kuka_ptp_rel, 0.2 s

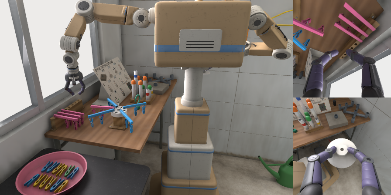R joints 25 53 -60 130 -25 -38 151, 338 -119 234, 49 58 -65, 76 -64 0, 27, tips 0 -22 146, 0 21 147. L joints -5 101 -127 93 59 2 23, -37 662 196, 29 12 -95, -38 92 0, 19, tips 0 18 145, 0 -18 146. Torso joints 679. Base. Camera -1175 173 648, 92 7 -38, 7 -100 -1

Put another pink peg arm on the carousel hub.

R: GRIP(11.5)
L: PTP_REL {A1 2.48, A2 2.69, A3 4.42, A4 1.14, A5 -10.29, A6 -4.50, A7 19.99}
